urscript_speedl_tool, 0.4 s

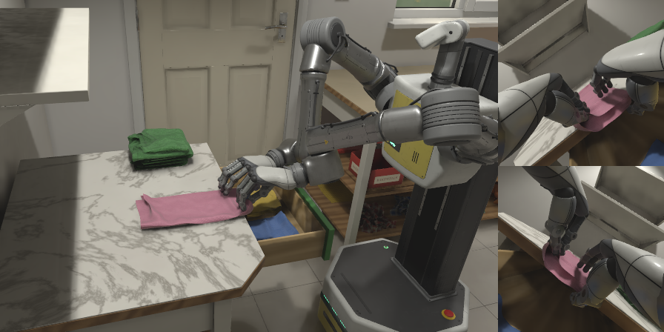R -9 657 1016, -57 73 -37, -61 -68 -40, 53, tips 13 15 134, 25 86 136, 6 84 135, -11 84 131. L 17 632 946, -54 84 -4, 83 54 8, 0, tips 17 -43 135, 25 -52 135, 8 -53 136, -11 -51 131. Base. Camera 1457, 2 49 87, 100 -5 0

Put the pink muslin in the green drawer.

speedl(in_tool([0.001, -0.003, -0.020, 0.14, 0.00, 0.00]), a=5) # right
rq_move(157) # right
set_thumb([0.002, 0.012, 0.000]) # right
set_index([0.000, -0.018, 0.000]) # right
set_middle([0.000, -0.015, 0.000]) # right
set_ring([0.000, -0.013, 0.000]) # right
speedl(in_tool([0.000, 0.000, 0.000, 0.00, 0.00, 0.00]), a=5) # left
rq_move(254) # left
set_thumb([0.000, 0.000, 0.000]) # left
set_index([0.000, 0.000, 0.000]) # left
set_middle([0.000, 0.000, 0.000]) # left
set_ring([0.000, 0.000, 0.000]) # left
set_base([0.000, 0.000, 0.000])
